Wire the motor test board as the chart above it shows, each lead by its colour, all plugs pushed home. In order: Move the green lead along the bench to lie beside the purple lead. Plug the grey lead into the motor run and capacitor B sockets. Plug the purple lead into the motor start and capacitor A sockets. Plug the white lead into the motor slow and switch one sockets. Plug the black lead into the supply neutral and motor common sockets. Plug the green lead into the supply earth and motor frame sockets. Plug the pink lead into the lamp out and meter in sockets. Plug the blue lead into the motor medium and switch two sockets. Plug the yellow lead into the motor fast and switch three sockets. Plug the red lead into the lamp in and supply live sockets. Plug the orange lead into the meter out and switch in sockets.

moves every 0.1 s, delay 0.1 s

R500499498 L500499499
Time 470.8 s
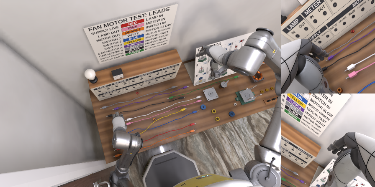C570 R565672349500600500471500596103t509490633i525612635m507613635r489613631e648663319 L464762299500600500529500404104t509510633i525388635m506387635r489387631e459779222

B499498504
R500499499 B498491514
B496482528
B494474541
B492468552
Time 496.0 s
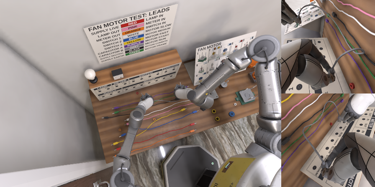C570 R555753356512562578405529492001t517539634i517562635m507549567r489546560e614646352 L498773347473567569407500463000t517460634i517437635m507451567r489454561e472704224

R502484505498488498500t504528488i506472487 L502508523501506500500t502473488
R501487503499490498500t504528488 L496509522t502473488
R500490502499493498500t504528488 L495507517t502473488
R500493501499495499500t503524490i505475488 L496504510500500500500t502473488
Rt502516494i503483493 L498501504t502476490i505524489r500499499
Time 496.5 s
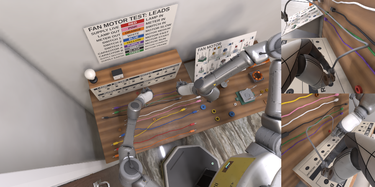C570 R555746359500563577409532473000t517539634i517562635m507549567r489546560e628639350 L498777359479567571404501471000t517460634i517437635m507451567r489454561e480711236

Rt501512496i502487495 Lt500484495i503516494
Rt501512496 Lt500489496i502512496
Lt500489496
Lt500488496
Lt500487496
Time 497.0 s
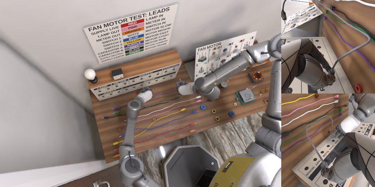C570 R555746359499564577410532472001t517538634i517562635m507549567r489546560e630639350 L498777360479567571404500471001t517461634i517437635m507451567r489453560e481711238

L501500499t500487496
L500501500t500487496
L499501501t500487496
L499500501t500487496
L499500502t500487496
L499499503t500487496
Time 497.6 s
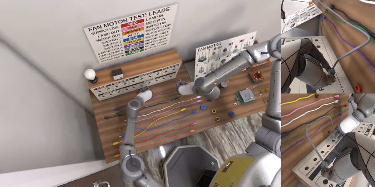C570 R555746359499564577410532472001t517538634i517562635m507549567r489546560e630639350 L497778361479567571404500471001t517461634i517437635m507451567r489453560e482712239

L499499503t500487496
L499498503t500487496
L498498503t500486495i502513495
R500499499 Lt500483494i503516494
Lt501480492i504519492
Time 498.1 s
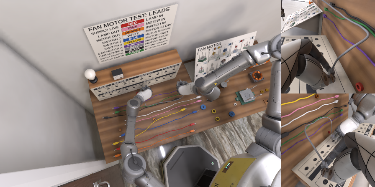C570 R555746359499563577410532472001t517538634i517562635m507549567r489546560e630639350 L497778362479567571404500471001t517461634i517437635m507451567r489453560e484713240

Lt501477491i504521491
Lt501475490i503524489
Lt502473488i502527487
Lt502473488
L500499501t502473488
